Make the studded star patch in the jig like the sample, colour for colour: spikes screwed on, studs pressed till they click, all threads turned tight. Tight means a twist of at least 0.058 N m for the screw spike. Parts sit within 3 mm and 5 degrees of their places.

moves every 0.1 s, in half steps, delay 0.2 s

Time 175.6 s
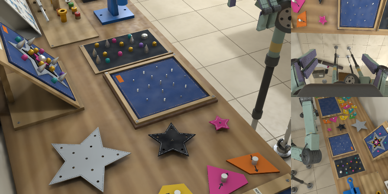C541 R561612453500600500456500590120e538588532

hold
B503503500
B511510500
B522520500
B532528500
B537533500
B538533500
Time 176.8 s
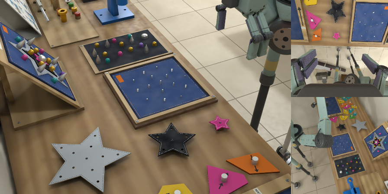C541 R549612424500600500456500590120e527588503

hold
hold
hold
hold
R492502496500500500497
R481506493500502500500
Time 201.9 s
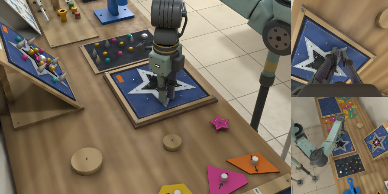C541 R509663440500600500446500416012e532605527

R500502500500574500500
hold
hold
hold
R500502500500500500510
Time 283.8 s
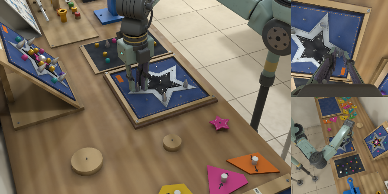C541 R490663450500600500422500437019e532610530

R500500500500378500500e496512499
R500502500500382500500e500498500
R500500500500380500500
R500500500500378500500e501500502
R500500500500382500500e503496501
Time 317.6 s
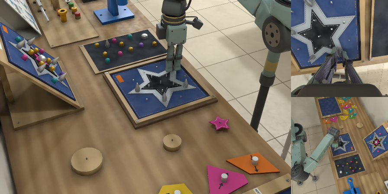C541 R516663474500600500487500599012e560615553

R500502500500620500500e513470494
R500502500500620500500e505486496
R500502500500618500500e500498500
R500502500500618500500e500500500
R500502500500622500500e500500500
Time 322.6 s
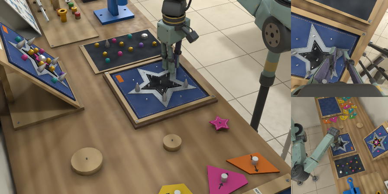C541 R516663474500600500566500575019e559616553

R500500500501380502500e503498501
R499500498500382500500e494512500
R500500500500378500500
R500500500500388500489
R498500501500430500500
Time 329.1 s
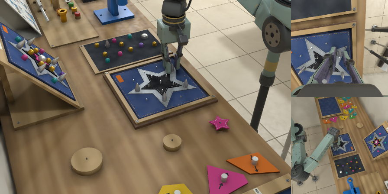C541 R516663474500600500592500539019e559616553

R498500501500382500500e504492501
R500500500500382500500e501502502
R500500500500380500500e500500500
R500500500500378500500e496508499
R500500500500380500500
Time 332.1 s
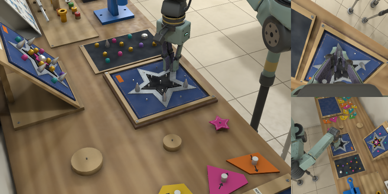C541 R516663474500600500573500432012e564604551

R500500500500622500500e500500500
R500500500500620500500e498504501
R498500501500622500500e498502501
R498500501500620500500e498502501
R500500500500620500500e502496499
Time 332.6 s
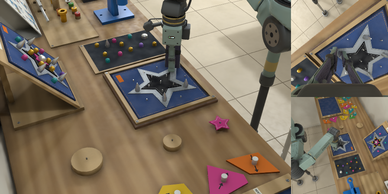C541 R516663474500600500483500401012e564604551

R500500500500620500500e500502500
R500500500500622500500e505488496
R500500500500614500500
R500500500500572500500
hold
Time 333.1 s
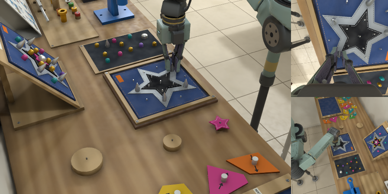C541 R516663474500600500401500483012e564603551

R500500500500504500500
hold
R500500500500500500510
R500500500500500500507
hold
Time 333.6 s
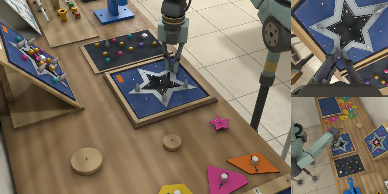C541 R516663474500600500401500515012e566599550

hold
R500500500500492500500
R500500500500450500500
R500500500500406500500e477554513
R500500500500384500500
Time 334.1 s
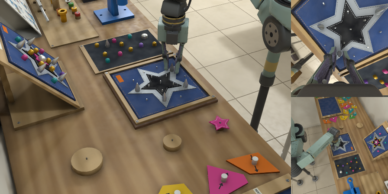C541 R516663474500600500400500509019e566599550

R499500498500378500500
R499500498500382500500
R500500500500382500500
R500500500500380500500e490524501
R502500499500378500500e497504499
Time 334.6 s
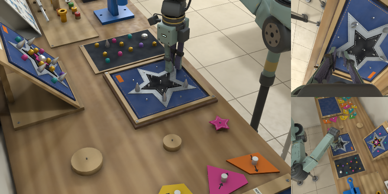C541 R516663474500600500444500417019e560613552

R502500499501380502500e502496499
R500500500501380502500e500500500
R501500502500382500500e500500500
R501500502500382500500e502498499
R500500500500382500500e500500500
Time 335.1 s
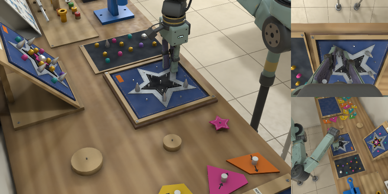C541 R516663474500600500551500414019e559617553

R500500500500380500500e500500500
R500500500500380500500e498504501
R501500502500380500500e502496499
R500500500500378500500e500498500
R500500500500382500500e502494499
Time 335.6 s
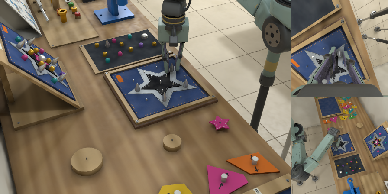C541 R516663474500600500600500507019e559617553

R500500500500380500500e498506501
R501500502501378502500e502500499
R498500501500378500500e499496498
R498500501500380500500e499496498
R500500500500380500500e500500500
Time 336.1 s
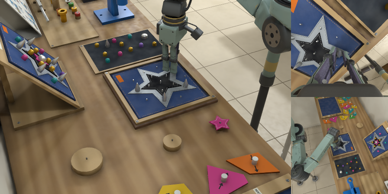C541 R516663474500600500537500593019e559617553

R500500500500380500500e498504501
R500500500500380500500
R499500498500388500489e483538499
R500500500500430500500
R500500500500472500500
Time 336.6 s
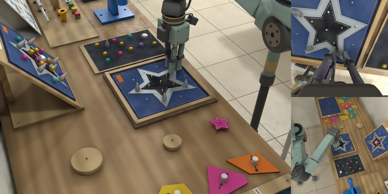C541 R516663474500600500434500575019e558619553

hold
hold
hold
R500500500500508500495
R500500500500546500500
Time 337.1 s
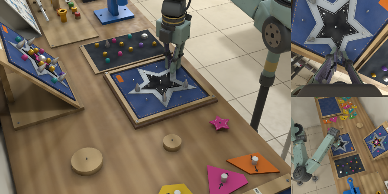C541 R516663474500600500419500559012e556622553

R500500500500586500500
R500500500500606500500e521452500
R500500500500610500500
R500500500500612500500
R500502500500610500500
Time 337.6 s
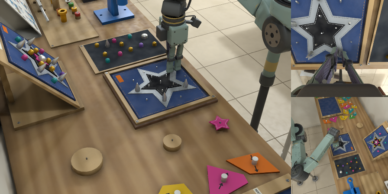C541 R516663474500600500470500595012e559616553

R500500500500610500500e522446491
R500500500500610500500e511472495
R500502500500610500500e504492499
R500502500500612500500e498504501
R500502500500610500500e496508501
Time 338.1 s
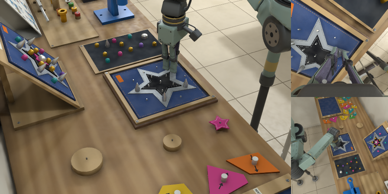C541 R516663474500600500566500575012e564604551

R500502500500610500500e498502501
R500502500500610500500e500500500
R499502498500602500500e500498500
R500500500500566500500
R500500500
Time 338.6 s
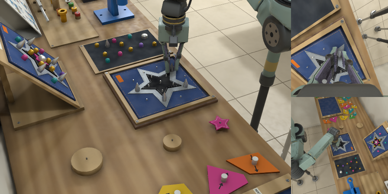C541 R516663474500600500599500484012e564604551

hold
hold
R500500500500544500500e497510503
R500500500500588500500e500500500
R500502500500606500500e498504501
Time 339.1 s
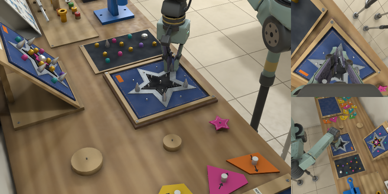C541 R516663474500600500594500465012e564604551

R500502500500598500500e502496499
R500500500500564500500
hold
hold
hold
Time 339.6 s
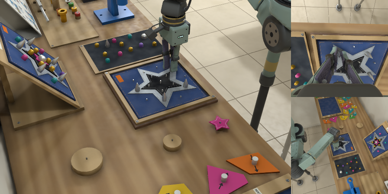C541 R516663474500600500543500410012e564603551

R500500500500500500510
R500500500500500500507
hold
hold
hold
hold
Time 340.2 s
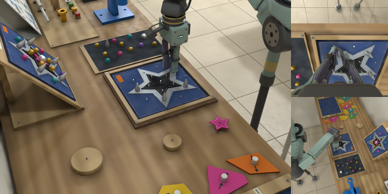C541 R516663474500600500541500409019e564603551

R500490500
R500478500
R500466500
R498464501500500500503
R488468508500492500500
R474478518500482500500
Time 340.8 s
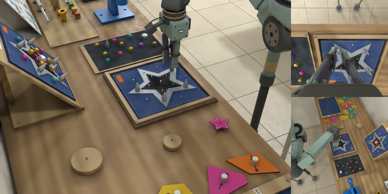C541 R516659474500600500541500409019e565601550

R456486533500470500500
R437488547500458500500
R420492560500446500500
R408494568501438502500
R401500572503432501500e469526493
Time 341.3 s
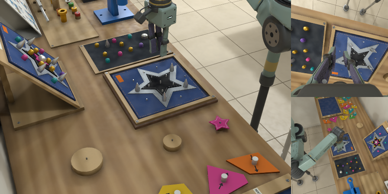C541 R505652482500600500564499423022e563604551

R398504575503430501500e471504486
R398506575501430502500e468506485
R403508572501434502500
R414514562503442501500
R426520552503450501500e466504479
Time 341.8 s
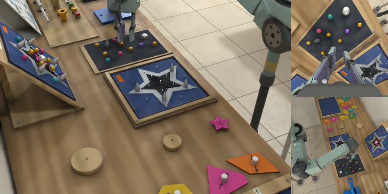C541 R479653502501600499597499475022e555611549

R445522540501462504500e481492485
R466522525501476504500e491496492
R483514512
hold
R498500501501500502500
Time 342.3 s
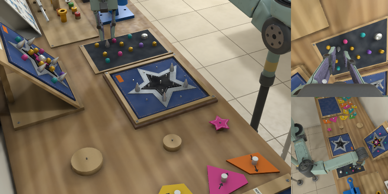C541 R464658513501600500599499511022e547613545

hold
R500502500
R500514500
R502526499
R502530499
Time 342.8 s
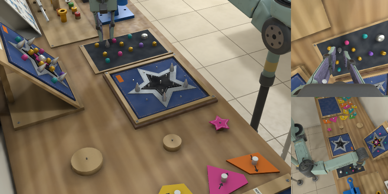C541 R463659513500600500599500511022e547613545

R500526500
R500520500
R500516500
hold
hold
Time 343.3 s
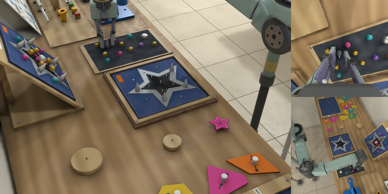C541 R464665513500600500599500511022e547616546

R500500500500500500486
hold
hold
hold
hold
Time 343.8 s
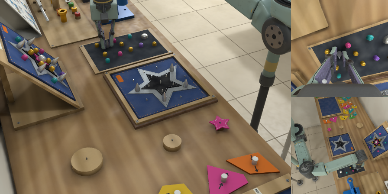C541 R464666513500600500599500511014e547617546

hold
R500500500500500500495
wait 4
R500480500
R500464500500498500500
R505466494500490500500
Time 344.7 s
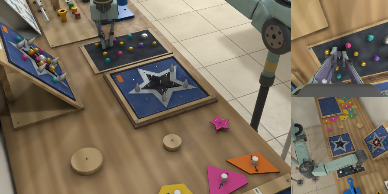C541 R464666513500600500599500511012e547617546

R509478489500482500500
R516484478500466500500
R524484468500450500500
R533486456500434500500
R537490451499424498500
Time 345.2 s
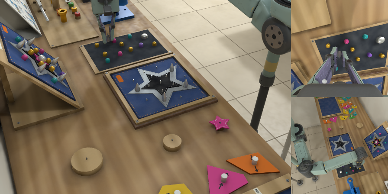C541 R465659511500600500597500525012e548614545

R542492445499416498500e506502505
R544494440500410500500e508480500
R548496437500404500500e506486500
R548498437499402498500e497502499
R546502438499402498500
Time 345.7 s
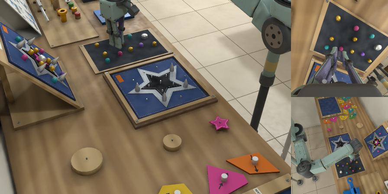C541 R476656497499600500556500583012e550612546

R544502440499404498500
R542504445500412500500
R540506448500418500500
R534508454499432498500
R528510462499442498500
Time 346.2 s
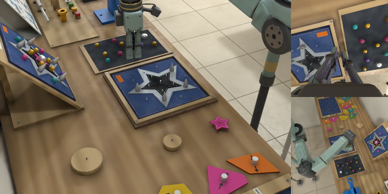C541 R488656481500600500471500596012e548615546

R520512475499460498500
R512512484500474500500
R506510492500486500500
hold
hold
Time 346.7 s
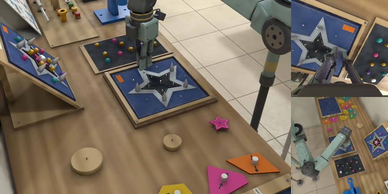C541 R494659472500600500431500572012e544619544

hold
hold
R500508500500496500500
R500514500500492500500
R500514500
R500510500
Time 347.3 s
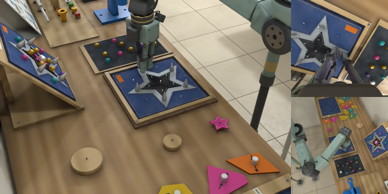C541 R495660472500600500428500570012e544620544

R500506500
R500506500500508500500
R500504500500550500500
R500502500500594500500
R500502500500614500500
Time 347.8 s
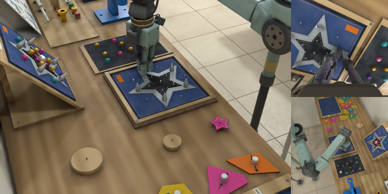C541 R495663472500600500432500573012e544622545

R500502500498620501500e515460500
R500502500498620501500
R500502500500620500500
R500502500500622500500
R500502500500622500500
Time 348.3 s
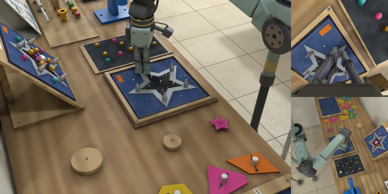C541 R495663472500600500530500595012e547613545

R500502500500622500500e511468495
R500502500500622500500e503488497
R499502498500620500500e504490499
R499502498500622500500e500500500
R500500500500622500500e499498498
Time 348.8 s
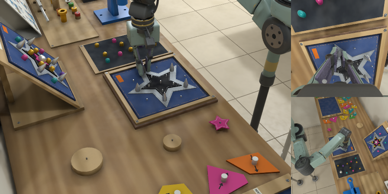C541 R495663472500600500597500526012e550605544

R500500500500622500500e498506501
R500500500500620500500e500500500
R500500500500618500500e499506503
R500500500500620500500e500498500
R500500500500622500500e498504501
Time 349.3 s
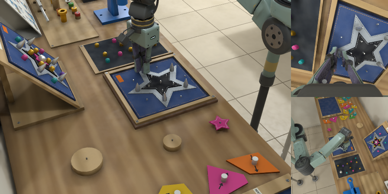C541 R495663472500600500557500418012e550605543

R498500501500620500500e500498500
R498500501500620500500e498506501
R498500501500618500500
R500500500500620500500e500500500
R500500500500620500500e500498500
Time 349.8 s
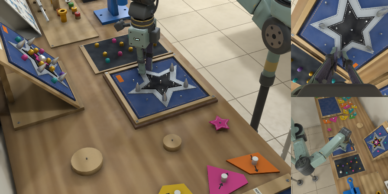C541 R495663472500600500451500413012e549605544

R500500500500622500500e499508504
R500500500500622500500e500500500
R500500500500614500500
R500500500500568500500
R500500500500528500500
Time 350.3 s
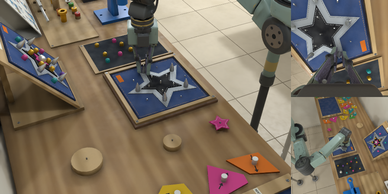C541 R495663472500600500400500495012e550605543

hold
hold
R500500500500500500510
R500500500500500500506
hold
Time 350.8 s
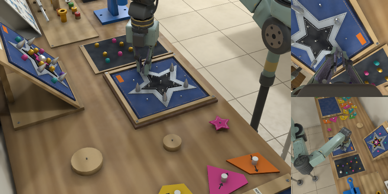C541 R495663472500600500403500526012e551601543

hold
R500500500500492500500
R500498500500450500500
R500496500500406500500
R500496500500384500500
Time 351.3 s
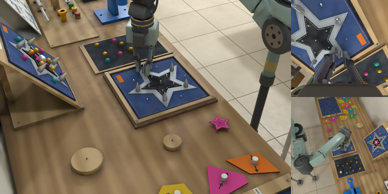C541 R495663472500600500402500519018e551602543

R500498500500382500500
R499500498500382500500e483548505
R499502498500378500500
R500502500500380500500
R502500499500380500500e498506501
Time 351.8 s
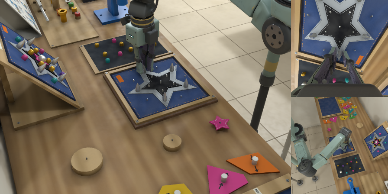C541 R495662472500600500435500424018e547612545

R502500499501378502500
R500500500501380502500e501504502
R500500500500378500500e502494499
R501500502500380500500
R501500502500380500500e503498501
